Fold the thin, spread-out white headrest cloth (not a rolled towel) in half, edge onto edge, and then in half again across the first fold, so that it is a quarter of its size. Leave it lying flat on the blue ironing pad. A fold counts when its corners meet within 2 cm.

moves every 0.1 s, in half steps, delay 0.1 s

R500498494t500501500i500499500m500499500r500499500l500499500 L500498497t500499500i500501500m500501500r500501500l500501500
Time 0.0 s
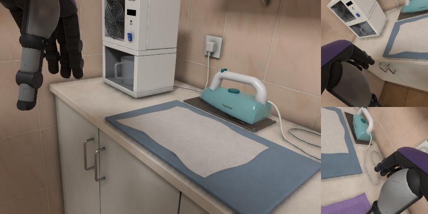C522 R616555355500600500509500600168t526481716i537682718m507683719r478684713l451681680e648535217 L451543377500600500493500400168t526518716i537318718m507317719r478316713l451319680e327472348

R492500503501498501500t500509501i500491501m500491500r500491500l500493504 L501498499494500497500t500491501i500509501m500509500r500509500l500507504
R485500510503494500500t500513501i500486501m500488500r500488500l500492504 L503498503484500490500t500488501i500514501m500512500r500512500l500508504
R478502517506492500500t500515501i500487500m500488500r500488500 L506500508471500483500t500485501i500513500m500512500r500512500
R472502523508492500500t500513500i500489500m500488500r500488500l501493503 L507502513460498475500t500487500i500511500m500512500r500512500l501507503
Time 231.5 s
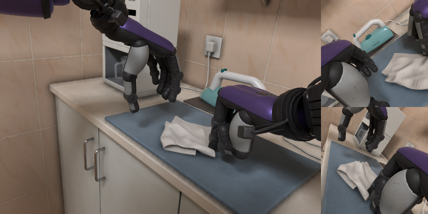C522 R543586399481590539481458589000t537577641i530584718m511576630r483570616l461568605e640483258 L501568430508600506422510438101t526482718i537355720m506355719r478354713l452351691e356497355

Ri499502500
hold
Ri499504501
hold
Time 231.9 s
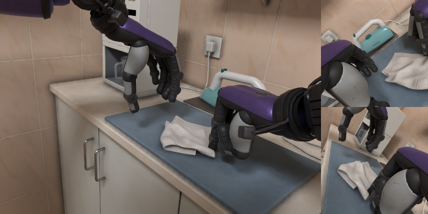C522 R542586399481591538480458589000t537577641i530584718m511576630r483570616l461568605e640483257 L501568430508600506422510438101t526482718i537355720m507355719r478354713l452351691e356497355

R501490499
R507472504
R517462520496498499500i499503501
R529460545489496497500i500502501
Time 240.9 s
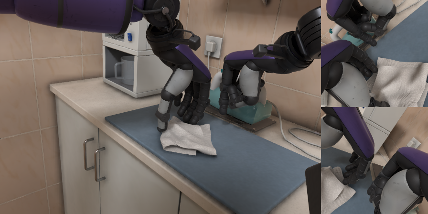C522 R555574435483597519471476593000t537577641i530584718m511576630r483570616l461568605e602443290 L521582427486599498428489432100t526482718i537357719m506355719r478354713l452351691e400500344

L503502494
hold
Li500497500
hold
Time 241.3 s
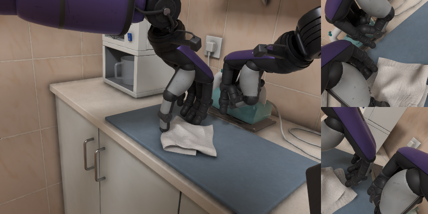C522 R555574435483597519471476593000t537577641i530584718m511576630r483570616l461568605e602443290 L522583427487599500427490432101t526482718i537355720m506355719r478354713l452351691e400500344

hold
L499484496
L496468499
L483452503501502499500i500501500
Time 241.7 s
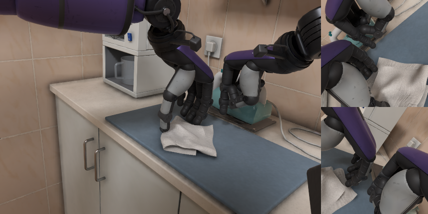C522 R555575435483597519471476593000t537577641i530584718m511576630r483570616l461568605e602443290 L522582427487599500427490432102t526482718i537353720m506355719r478354713l452351691e399500344

L468450505504502493500i500503500
L448458508504502487500
L438472509501504484500
L446484509500504486500
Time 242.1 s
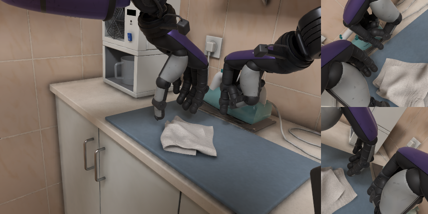C522 R555574435483597519471477593000t537577641i530584718m511576630r483570616l461568605e601443290 L517573428492600504426496433101t526482718i537354720m506355719r478354713l452351691e387495348

L463492506498504490500
L483496500
hold
hold
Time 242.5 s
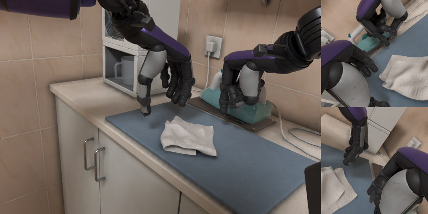C522 R555575435483597519471477593000t537577641i530584718m511576630r483570616l461568605e601443290 L509571430501600506424504435101t526482718i537355720m506355719r478354713l452351691e370495353

hold
Lt501499500i500499500
Lt528489501i501483498m500492501r500499500
Lt575448489i503450489m500469503r499482500l498494498
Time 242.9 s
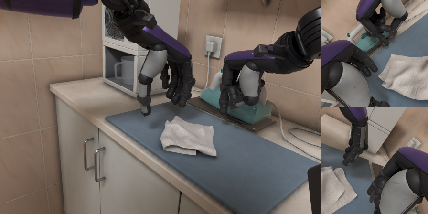C522 R555575435483597519471476593000t537577641i530584718m511576630r483570616l461568605e602443290 L509571430500600504424502435101t526482718i537355720m506355719r478354713l452351691e372495352

Lt592407461i507417468m501428495r496444493l493483494
Lt560381431i508420456m501405472r493413472l484455478
Lt498388423i506451465m501426466r493426466l482447465
Li503481482m501464476r496463476l488461470
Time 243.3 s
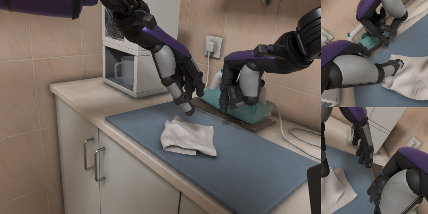C522 R555575435483597519471476593000t537577641i530584718m511576630r483570616l461568605e602443290 L509571430500600504424503435089t628389679i544270689m507279713r474294705l443328683e372495352

Lt481475483i501495494m500484485r498484486
Lt495502505i494515515m500504503r499495495l498492492
Lt495525519i484566546m498564531r501537523l500510508
Lt479548523i484623550m500652511r507628526l508566531
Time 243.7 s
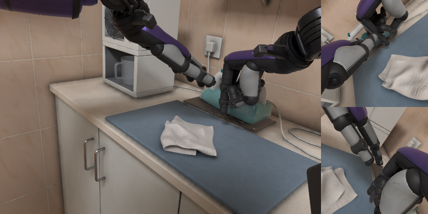C522 R555575435483597519471476593000t537577641i530584718m511576630r483570616l461568605e602443290 L509571430500600504424503435050t605324634i545254675m508240687r469252676l431287652e372495352

Lt459568512i493640525m503661446r512667463l523629503
Lt444570491i499588502m505602417r511621416l528623443
Lt460551490i499531495r505543422l511568426
Lt478526493i500506498l509513453
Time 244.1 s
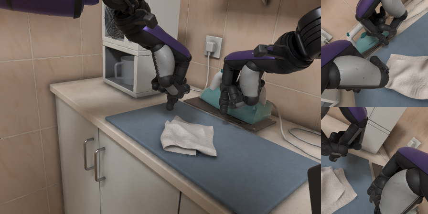C522 R555575435483597519471476593000t537577641i530584718m511576630r483570616l461568605e602443290 L509571430499600504424502435000t561395652i530405721m510419653r481426651l451420653e372495352

Lt489506492i501505499m500501496r500500490l504499488
L500500497501500499500t495503494i501507498m500500493r500500496l502499496
L501498501504502493500
L504498504507504484500
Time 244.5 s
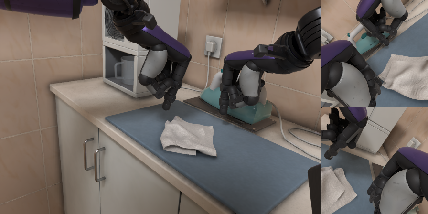C522 R555575435483597519471476593000t537577641i530584718m511576630r483570616l461568605e602443290 L509571430500600505424503435000t538421642i530413719m511424634r482430617l461432606e371495352

L509502506510506476500
L511506505512508470500
L517508505512508467500
L523514505512508467500
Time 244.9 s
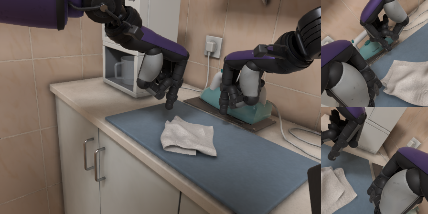C522 R555575435483597519471477593000t537577641i530584718m511576630r483570616l461568605e602443290 L512571432515598512423519439000t536423640i530416718m511424630r482430616l461432605e361501354

L537524505509508470500
L548536505508506474500
L547544504507504484500
L537546497
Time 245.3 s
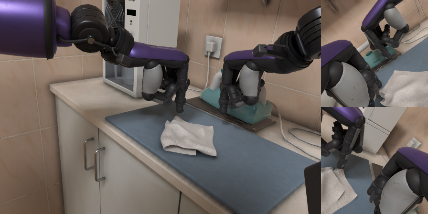C522 R555574435483597519471476593000t537577641i530584718m511576630r483570616l461568605e602443290 L521576435535592518425539446000t536423640i530416718m511424630r482430616l461432605e357514355

L525536494
L515524493
L507512493
hold
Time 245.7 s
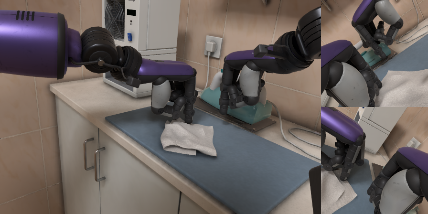C522 R555574435483597519471476593000t537577641i530584718m511576630r483570616l461568605e602443290 L527584435538591518426541447000t536423640i530416718m511424630r482430616l461432605e363521354

hold
hold
hold
L498502493
